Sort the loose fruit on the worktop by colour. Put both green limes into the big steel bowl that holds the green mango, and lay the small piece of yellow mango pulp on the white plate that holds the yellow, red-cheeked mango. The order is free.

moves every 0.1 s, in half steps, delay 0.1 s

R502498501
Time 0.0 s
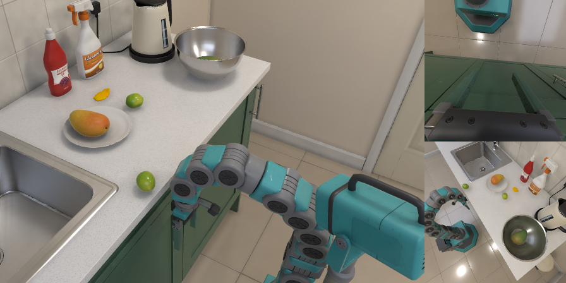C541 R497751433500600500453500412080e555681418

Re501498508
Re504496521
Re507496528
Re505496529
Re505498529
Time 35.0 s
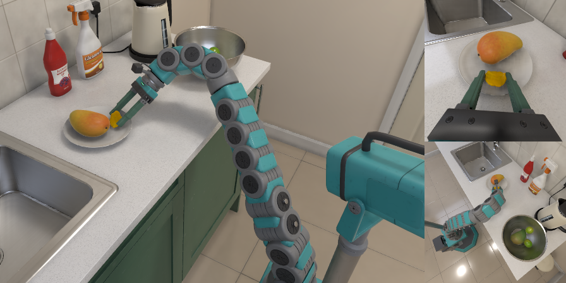C541 R439695496433561458447500585047e530676491

R500500500500498500500
hold
hold
hold
R503500500
R503500500500500500527
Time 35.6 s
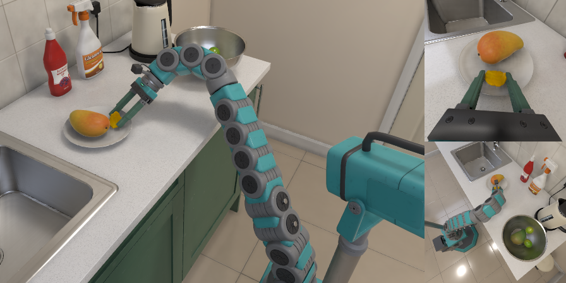C541 R439696496433561457446500584047e529677492

hold
hold
hold
hold
hold
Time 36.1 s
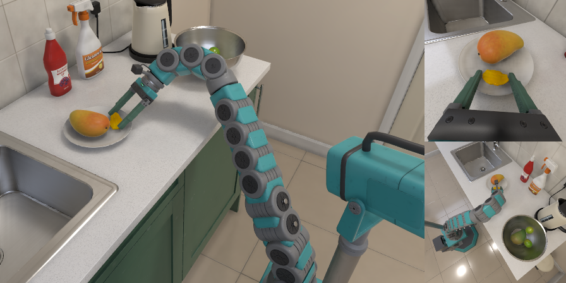C541 R439696496433561457446500584071e529677492

hold
hold
hold
hold
hold
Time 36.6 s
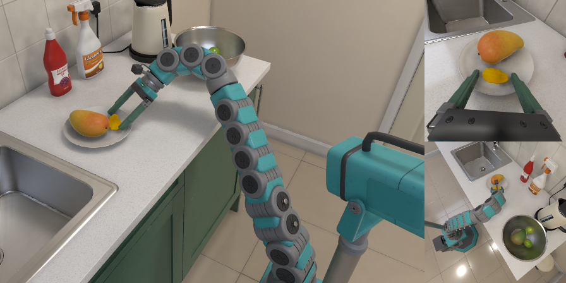C541 R439696496433561457446500584074e529677492

hold
R502498501
hold
R503498500
hold
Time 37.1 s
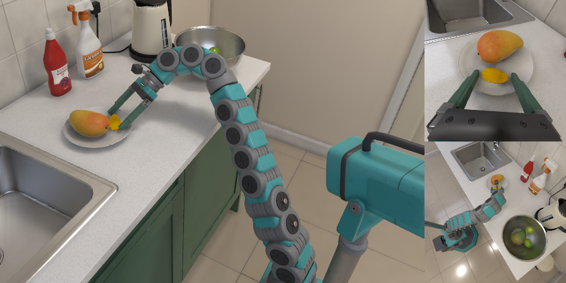C541 R439696496433561457446500584074e529677492

hold
R511492506500506500500
R523482510502512501500
R532464507500518503500
R536448499498522503500
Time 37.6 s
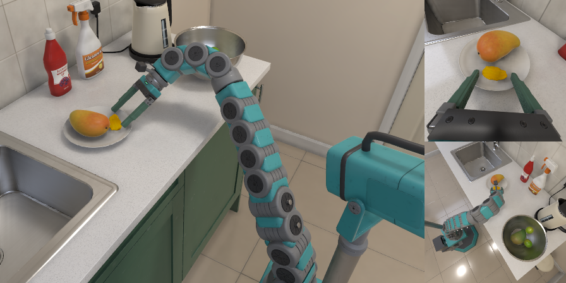C541 R443692498429560463453500588074e536671488

R531428489498526506500
R528416473498528506500
R530424470502532501500
R533440473501530496500
R526462479501522496500
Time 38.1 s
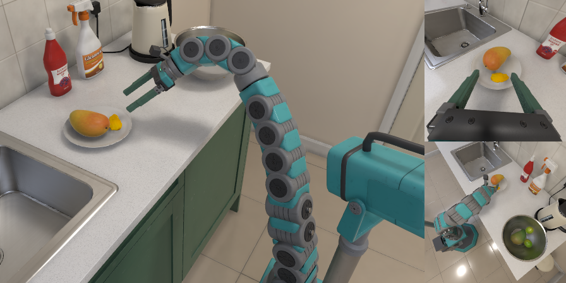C541 R452672492421559483479500598074e550658471

R516478489501516496500
R509490494
hold
hold
hold
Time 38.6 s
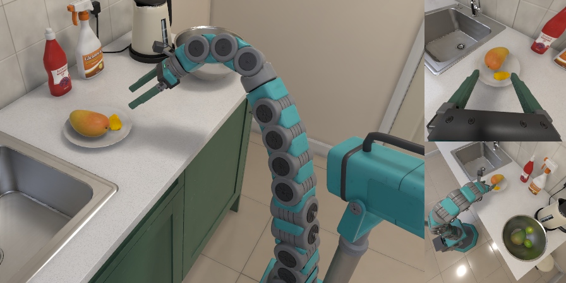C541 R454670490421561489486500599074e552655466

hold
hold
hold
hold
hold
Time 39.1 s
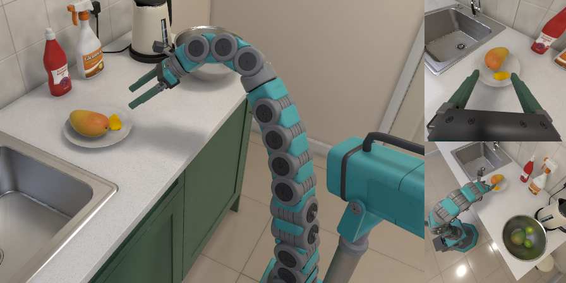C541 R454670490421561489486500599074e552655466

hold
hold
hold
hold
hold
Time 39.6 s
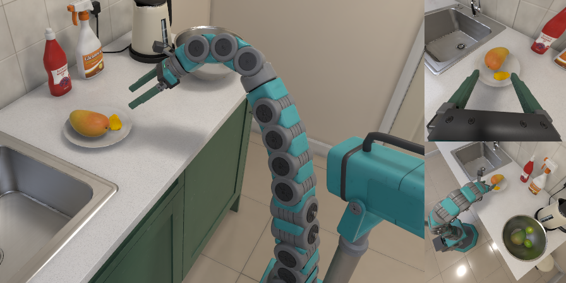C541 R454670490421561489486500599074e552655466

done
